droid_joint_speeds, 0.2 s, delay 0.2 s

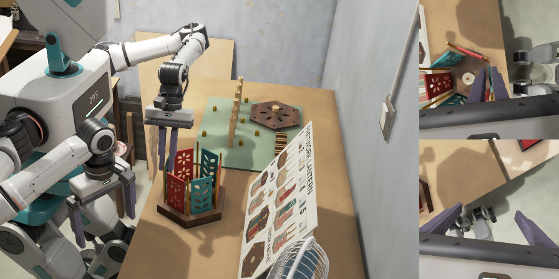R joints 99 74 -74 129 -72 107 -91, 319 -299 148, 0 0 -100, -50 -87 0, 128. L joints 105 27 -88 114 103 -73 6, 368 -23 140, 5 -34 -94, -99 -13 0, 15. Torso joints 266. Base. Camera 735 -1008 948, -20 80 -56, 96 27 4

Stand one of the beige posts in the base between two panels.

[0.00, 0.00, 0.00, 0.00, 0.00, 0.00, 0.00, 0.00, 0.02, 0.00, 0.03, -0.02, 0.04, -0.03, -0.01, 0.95, 0.000, 0.000, 0.000, 0.00]
